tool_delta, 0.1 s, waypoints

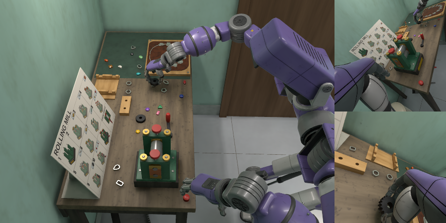R -67 1030 1128, 0 100 0, -91 0 41, 34, tips 15 22 124, 24 71 125, 6 72 125, -10 43 55. L 104 823 409, 0 100 0, 75 0 -66, 96, tips 15 12 123, 21 -106 124, 4 -106 125, -13 -107 122. Base. Camera 1095, 0 74 67, 100 1 0

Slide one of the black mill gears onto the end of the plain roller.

R507497497500500500486t503529490i498487497m500486495r500499501 L500500500 B500500500
